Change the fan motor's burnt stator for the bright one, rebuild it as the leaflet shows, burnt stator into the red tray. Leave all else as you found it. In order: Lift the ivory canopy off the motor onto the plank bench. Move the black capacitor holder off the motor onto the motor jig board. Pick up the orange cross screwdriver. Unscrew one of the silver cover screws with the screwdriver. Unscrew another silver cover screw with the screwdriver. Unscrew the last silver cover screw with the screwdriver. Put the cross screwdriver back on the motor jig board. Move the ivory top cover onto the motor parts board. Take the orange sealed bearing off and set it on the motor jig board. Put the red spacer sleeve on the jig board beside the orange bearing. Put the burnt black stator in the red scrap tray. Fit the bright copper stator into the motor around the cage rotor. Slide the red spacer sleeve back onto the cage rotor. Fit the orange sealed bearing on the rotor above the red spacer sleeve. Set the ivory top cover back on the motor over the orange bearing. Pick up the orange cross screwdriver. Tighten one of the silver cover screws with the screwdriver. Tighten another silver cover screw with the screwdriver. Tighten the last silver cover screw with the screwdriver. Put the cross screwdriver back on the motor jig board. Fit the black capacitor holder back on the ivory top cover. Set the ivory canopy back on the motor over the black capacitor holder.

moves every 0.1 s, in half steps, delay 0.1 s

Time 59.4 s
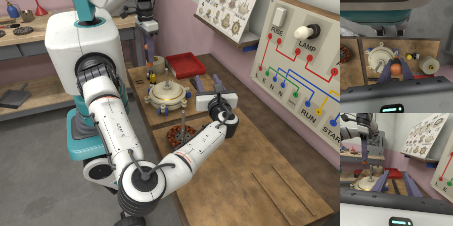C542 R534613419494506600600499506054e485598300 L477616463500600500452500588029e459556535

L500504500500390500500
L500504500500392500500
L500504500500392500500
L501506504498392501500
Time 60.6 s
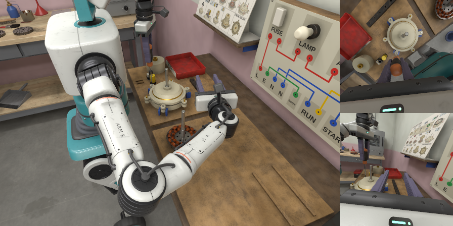C542 R534612419494506600600499506054e485598299 L477616463500600500478500402029e448537531

L498506501498390501500e475464478
L498506501498392501500
L498506501498392501500
L501506498501392502500e481464470
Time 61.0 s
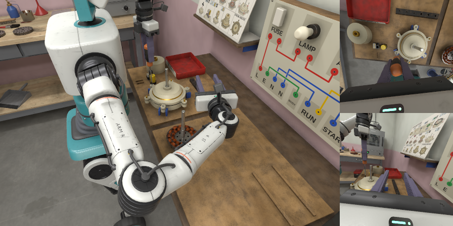C542 R534613419494506600600499506054e485598300 L477616463501600500564500423029e442529527

L501504498501398502500
L498498499500436500500
L497492503498476499500
L499490502498494501500
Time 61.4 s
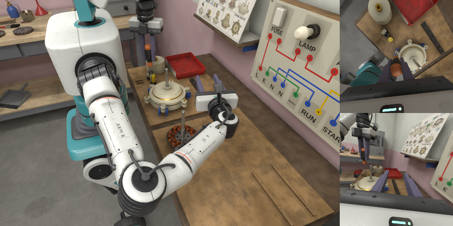C542 R534613419494506600600499506054e485598299 L477616463500600501597500476029e438523522

hold
hold
hold
L502500499500546500500e511510509
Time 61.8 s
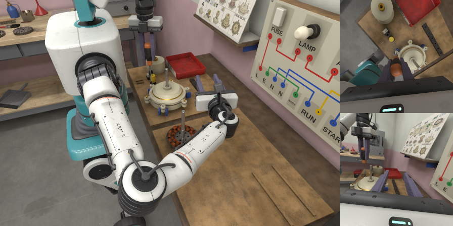C542 R534612419494506600600499506054e485598299 L477615463500600500598500481029e437523522

L502500499500590500500
L502500499500606500500
L500500500500606500500e524536526
L501500502500606500500
